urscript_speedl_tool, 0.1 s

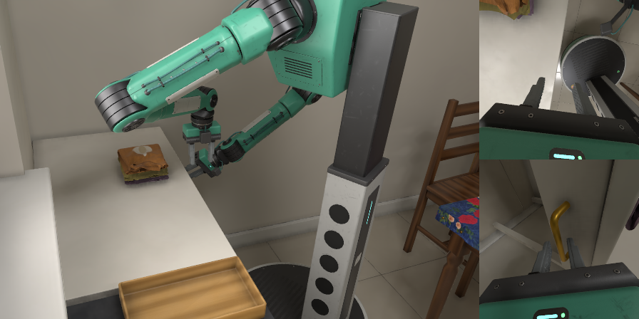R -141 927 1528, -81 58 7, -58 -78 -25, 28. L -75 727 1292, 1 100 -1, 93 0 38, 50. Base. Camera 1633, 3 49 87, 100 -7 0

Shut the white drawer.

speedl(in_tool([0.002, -0.003, -0.076, 0.00, 0.00, 0.00]), a=5) # right
rq_move(191) # right
speedl(in_tool([0.000, 0.000, 0.000, 0.00, 0.00, 0.00]), a=5) # left
rq_move(139) # left
set_base([0.000, 0.000, 0.00])
